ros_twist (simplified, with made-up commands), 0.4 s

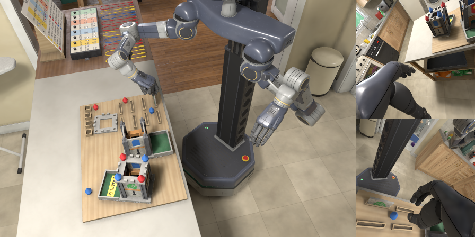R 386 -159 162, 0 1 -100, -68 74 0, 22, tips 15 28 125, 24 65 125, 6 65 126, -10 40 66, -22 39 59. L 275 411 279, 0 0 -100, -100 0 0, 96, tips 15 12 123, 21 -106 124, 4 -106 125, -13 -107 122, -28 -104 102. Base. Camera 970 745 1219, -41 -49 -77, -74 67 -3

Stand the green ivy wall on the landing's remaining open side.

right_twist: {linear: {x: -0.103, y: -0.082, z: -0.084}, angular: {x: 0.00, y: -0.01, z: 0.57}}
right_gripper: {position: 0.022}
right_thumb: {thumb_x: 0.000, thumb_y: 0.000, thumb_z: 0.000}
right_index: {index_x: 0.000, index_y: 0.000, index_z: 0.000}
right_middle: {middle_x: 0.000, middle_y: 0.000, middle_z: 0.000}
right_ring: {ring_x: 0.000, ring_y: 0.000, ring_z: 0.000}
right_little: {little_x: 0.000, little_y: 0.000, little_z: 0.000}
left_twist: {linear: {x: 0.000, y: 0.000, z: 0.000}, angular: {x: 0.00, y: 0.00, z: 0.00}}
left_gripper: {position: 0.096}
left_thumb: {thumb_x: 0.000, thumb_y: 0.000, thumb_z: 0.000}
left_index: {index_x: 0.000, index_y: 0.000, index_z: 0.000}
left_middle: {middle_x: 0.000, middle_y: 0.000, middle_z: 0.000}
left_ring: {ring_x: 0.000, ring_y: 0.000, ring_z: 0.000}
left_little: {little_x: 0.000, little_y: 0.000, little_z: 0.000}
cmd_vel: {linear: {x: 0.000, y: 0.000}, angular: {z: 0.000}}
